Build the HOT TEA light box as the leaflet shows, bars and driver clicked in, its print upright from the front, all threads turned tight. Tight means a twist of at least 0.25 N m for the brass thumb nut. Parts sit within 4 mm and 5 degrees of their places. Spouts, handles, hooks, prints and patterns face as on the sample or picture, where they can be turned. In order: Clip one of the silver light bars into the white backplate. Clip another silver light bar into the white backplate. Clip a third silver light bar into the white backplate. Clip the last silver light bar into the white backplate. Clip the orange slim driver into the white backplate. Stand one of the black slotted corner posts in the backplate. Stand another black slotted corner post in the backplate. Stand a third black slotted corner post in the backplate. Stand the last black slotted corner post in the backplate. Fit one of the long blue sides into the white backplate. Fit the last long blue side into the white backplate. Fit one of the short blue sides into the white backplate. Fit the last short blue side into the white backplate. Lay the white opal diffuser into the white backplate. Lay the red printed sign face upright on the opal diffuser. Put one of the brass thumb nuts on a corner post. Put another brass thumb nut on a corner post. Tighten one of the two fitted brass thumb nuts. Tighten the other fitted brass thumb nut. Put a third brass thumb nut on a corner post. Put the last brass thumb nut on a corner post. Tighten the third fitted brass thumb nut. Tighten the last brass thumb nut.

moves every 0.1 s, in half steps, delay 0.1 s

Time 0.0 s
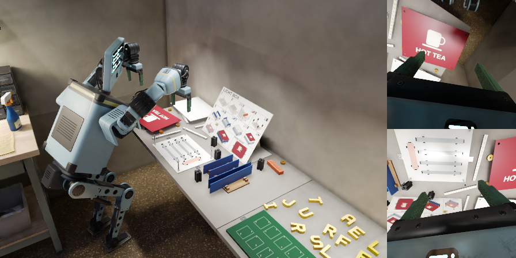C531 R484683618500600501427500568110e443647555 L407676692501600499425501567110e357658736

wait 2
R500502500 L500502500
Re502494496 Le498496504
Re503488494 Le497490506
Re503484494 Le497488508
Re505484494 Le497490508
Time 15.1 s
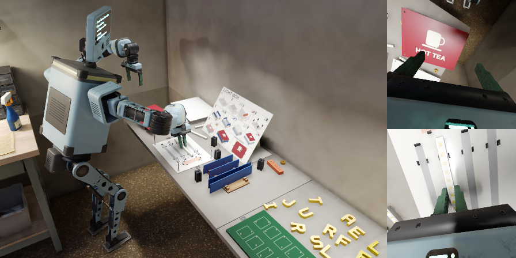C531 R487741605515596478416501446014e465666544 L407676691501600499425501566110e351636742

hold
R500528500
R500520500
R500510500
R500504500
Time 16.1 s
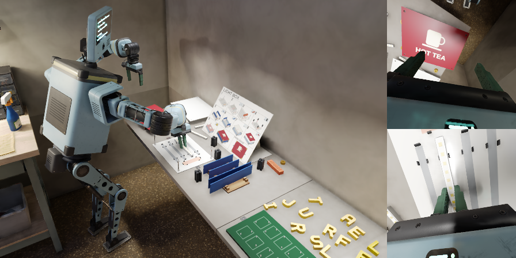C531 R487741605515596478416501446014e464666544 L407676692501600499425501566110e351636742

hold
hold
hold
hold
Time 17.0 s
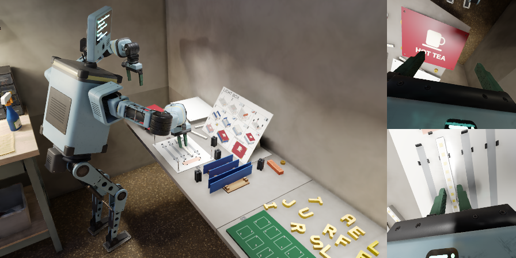C531 R487739605514597479416501446024e464666544 L407676692501600499425501566110e351636742

R519470548505490507500
R530472572507484509500
R536480589511480511500
R537486599513480514500e538484573
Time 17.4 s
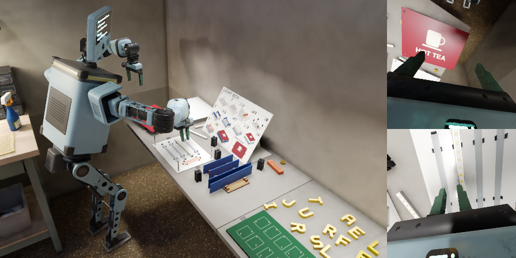C531 R491733615511598483420499440024e468664550 L407676692501600499425501566110e351636742

R537492599515480512507e534484574
R538494595515480510500
R533500584513482510500
R525506565509486507500
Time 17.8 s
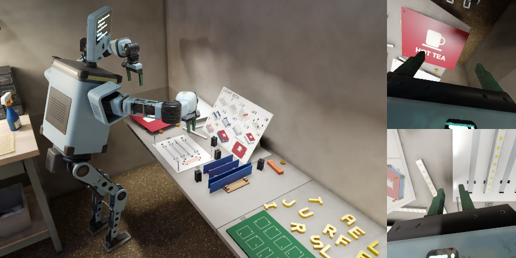C531 R499731636504600494430499429031e476662566 L407676692501600499425501566110e351636742

R517512542507490505500
R510512521
R503510508502498500500
hold
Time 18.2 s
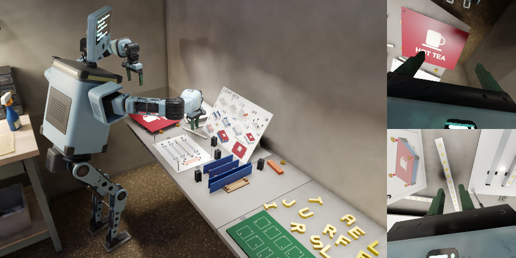C531 R503733646500600500436500423031e478663574 L407676692501600499425501566110e351636742

hold
hold
R500504500
R500510500
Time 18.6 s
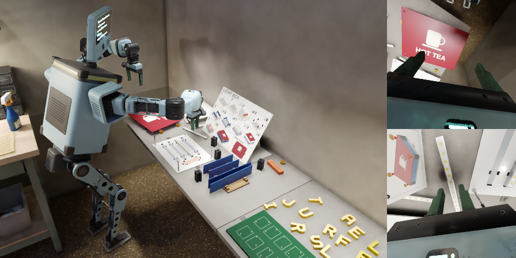C531 R503734646500600500436500423031e478663575 L407676692501600499425501566110e351636742

R500522500
R500530500
R500534500
R500534500
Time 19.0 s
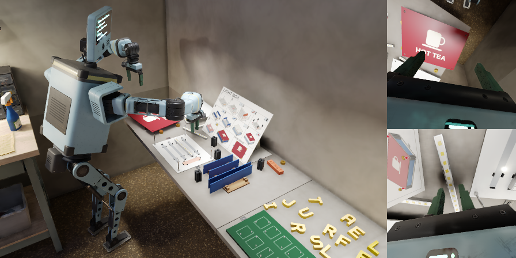C531 R503739646500600500436500423031e479664575 L407676692501600499425501566110e351636742

R500526500e501502506
R500516500
hold
hold
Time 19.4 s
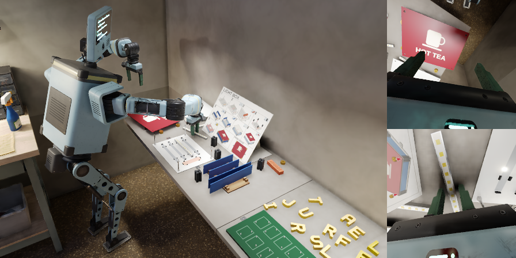C531 R503743646500600500436500423031e479665576 L407676692501600499425501566110e351635742

R500500500500500500469
hold
hold
hold
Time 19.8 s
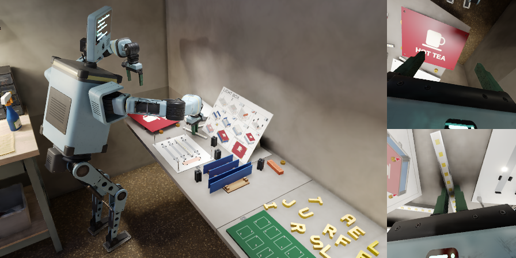C531 R503743646500600500436500423014e479665577 L407676692501600499425501566110e351636742

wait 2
R500490500
R500476498
R500452498
R498430498
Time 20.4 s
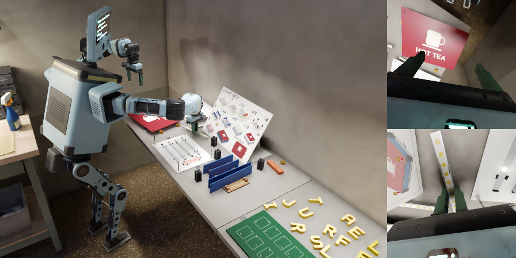C531 R503740646500600500436500423014e479665576 L407676692501600499425501566110e351636742

R495412487500504500500
R495408473500506500500
R491414453500512500500
R489432436500516500500
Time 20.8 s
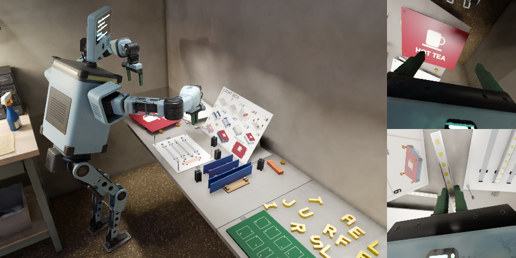C531 R502721642501600500434501425014e477660570 L407676692501600499425501566110e351636742

R487462422498520500500
R485492416498522502500
R485528416500522500500
R486556424500520500500
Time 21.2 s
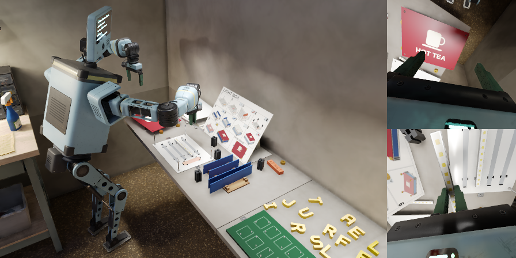C531 R499715626500600500423500436014e471660556 L407676692501600499425501566110e351636742

R487574436500516500500
R492578451500512500500
R494572465500508500500
R497558477500506500500
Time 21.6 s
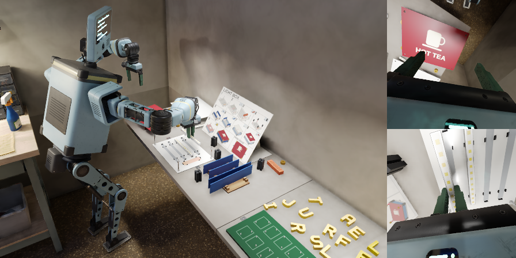C531 R497731613501600500416500445014e464664544 L407676692501600499425501566110e351636742

R497538490
R500520496
R500508500
hold
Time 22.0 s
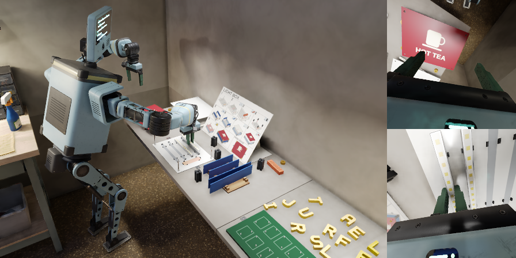C531 R497738610501600500415500447014e463665543 L407676692501600499425501566110e351636742

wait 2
R500502502
R500506502
R498514502
R498518500
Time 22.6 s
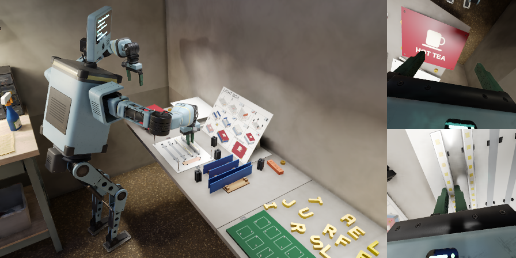C531 R496739611501600500415500447014e464666543 L407676692501600499425501566110e351636742

R498518500
R500518500
R500520500
R500526500
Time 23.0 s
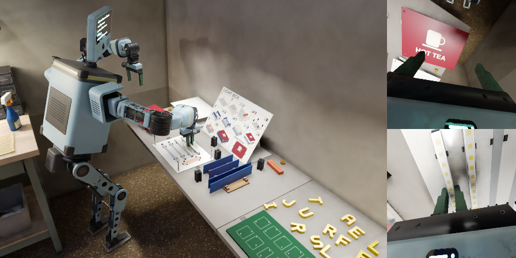C531 R496742611501600500415500447014e464666544 L407676692501600499425501566110e351635742

R498530500
R498532500500500500500
hold
R498530500500500500500
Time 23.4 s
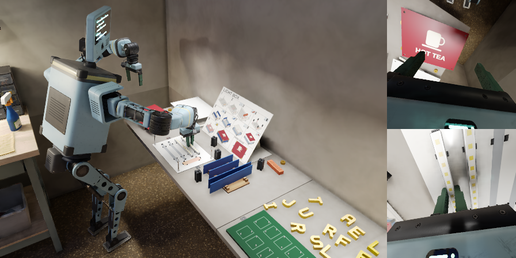C531 R496742611501600500415501447014e464666544 L407676691501600499425501566110e351636742

R498520500
R498512500
R498504500
R498498500
hold
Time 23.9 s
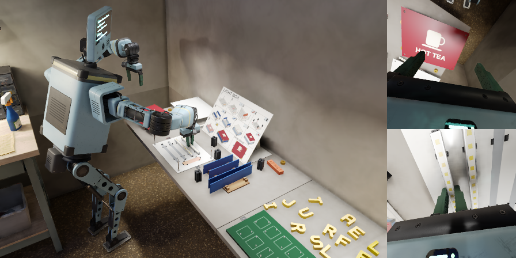C531 R496742611501600500415501447014e464666543 L407676692501600499425501566110e351636742

hold
R498498500500500500510
hold
hold
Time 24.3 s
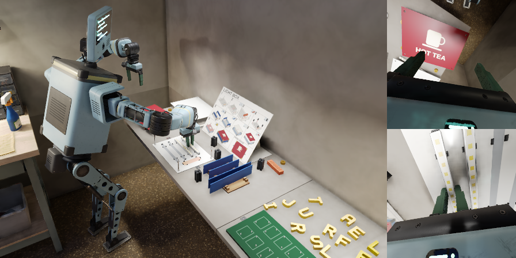C531 R496742611501600500415501447023e464666543 L407676692501600499425501566110e351635742

hold
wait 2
R500498500
R500490500
R500478500
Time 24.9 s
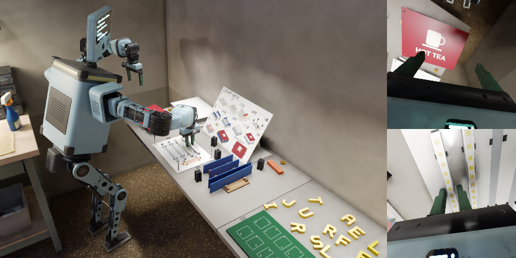C531 R496741611501600500415501447024e464666543 L407676692501600499425501566110e351635742

R502458500
R502440500
R500432498500500502500
R500434498
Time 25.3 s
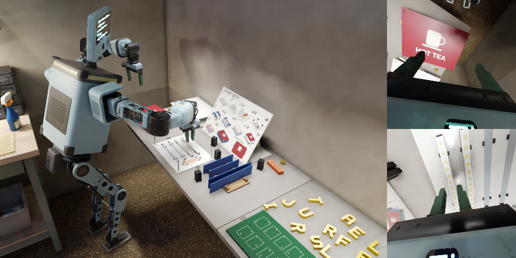C531 R496731611501600500415501447024e463665542 L407676692501600499425501566110e351635742

R500452498
R500470498
hold
R500498500
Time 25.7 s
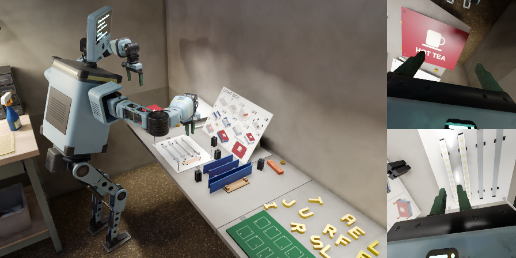C531 R496722610501600500415501447024e462664541 L407676692501600499425501566110e351636742

R502500500498500500500
hold
R500500500
hold
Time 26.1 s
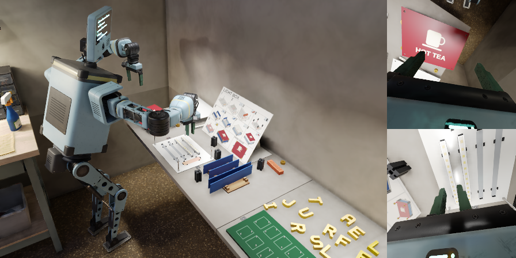C531 R496722610501600499415500447024e462664541 L407676692501600499425501566110e351636742

B500499500
B500497499
B500494498
B500491498
B499488497
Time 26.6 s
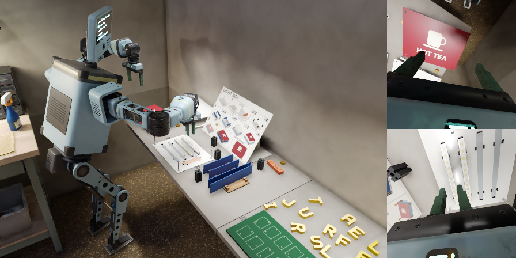C531 R498722609501600499415500447024e463664540 L408676690501600499426501567110e352636742

B499486496
B499484496
B500482495
B500479494
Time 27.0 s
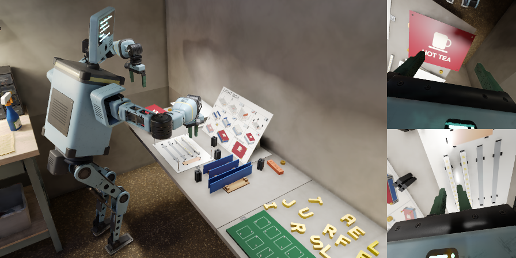C531 R502722602501600499414500448024e466664535 L413676685501600499426501567110e357636737

B499477494
B499475494
B499474493
B499472492
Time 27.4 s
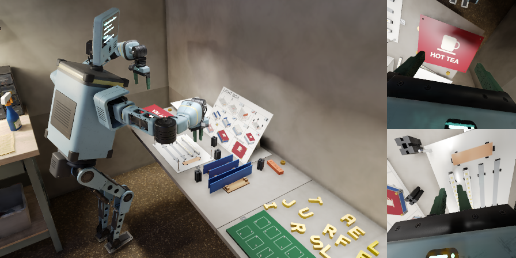C531 R508722592501600500413500450024e471664526 L422676677501600499428501569110e366636730

B499469492
B499467492
B498466491
B498465490
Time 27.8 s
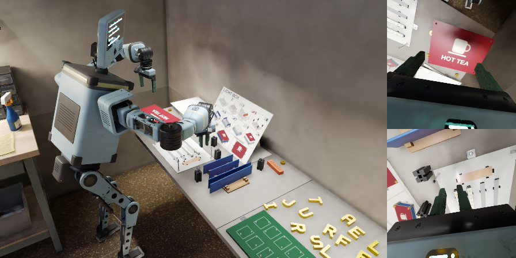C531 R517722579501600499412500452024e478664514 L433676665501600499429501571110e378636721

B499464490
B499463490
B499461490
B498461490
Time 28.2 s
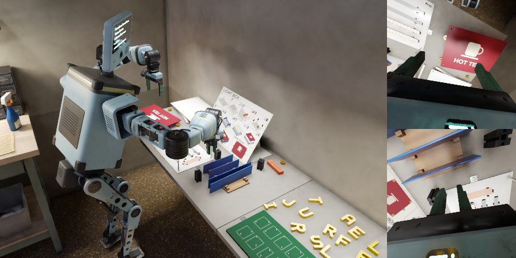C531 R527722563501600499411500455024e485664499 L445676651501600499431501573110e391636708

B498460490
B498460489
B498460489
B499460489
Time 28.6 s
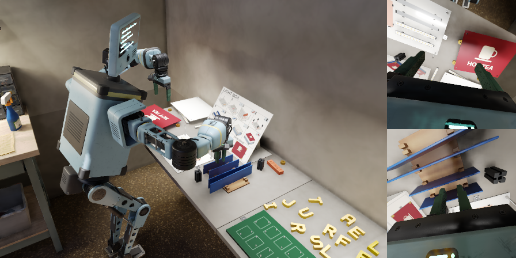C531 R536722544501600499409500458024e493664482 L457676636501600499434501575110e406636694

B499459489
B498459489
B498460490
B498460490
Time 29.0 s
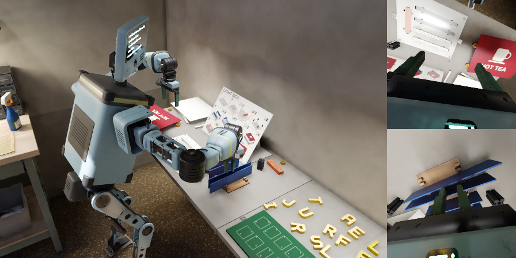C531 R546722526501600499408500460024e501664464 L470676619501600499436501577110e420636680

B499461489
B499461489
B499463490
B498463491
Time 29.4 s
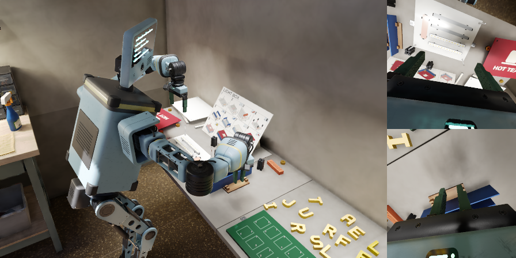C531 R555722507501600499407500463024e507664448 L482676604501600499439501579110e434636665

B498465491
B498466491
B499468491
B499469492
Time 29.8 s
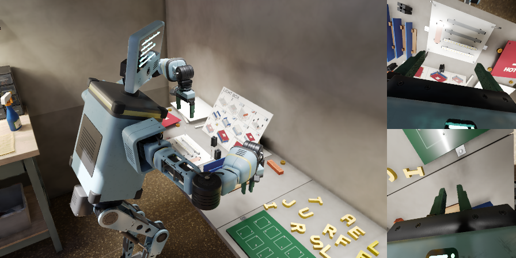C531 R562722491501600499406500466024e513664432 L491676589501600499441501581110e446636652

B499471492
B499473493
B499475493
B499477494
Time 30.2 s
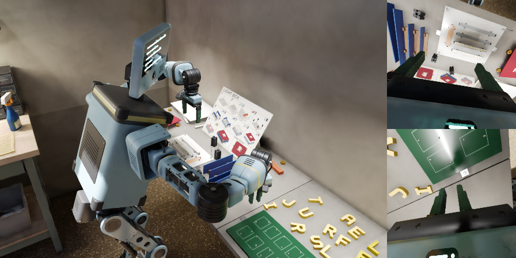C531 R567722477501600499405500468024e517664419 L499676577500600499443501582110e455636640

B499479494
B500481495
B500484496
B500486496
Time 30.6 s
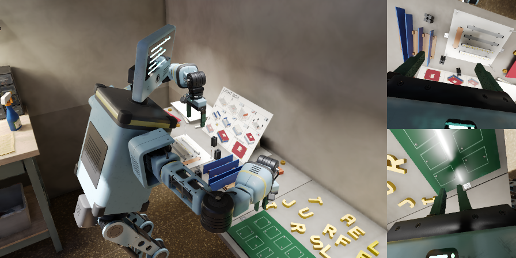C531 R571722467501600499405500470024e520664409 L505676568500600499444501583110e462636632

B499488497
B499491498
B500493498
hold
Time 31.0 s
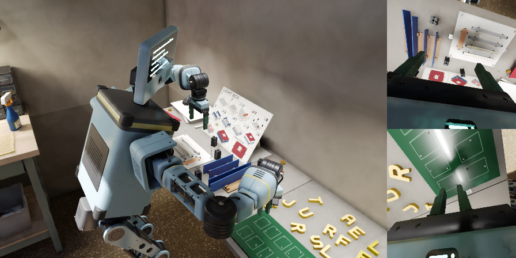C531 R573722462500600499404500470024e522664404 L507676563500600499445501583110e466636627

B500498500
hold
hold
hold
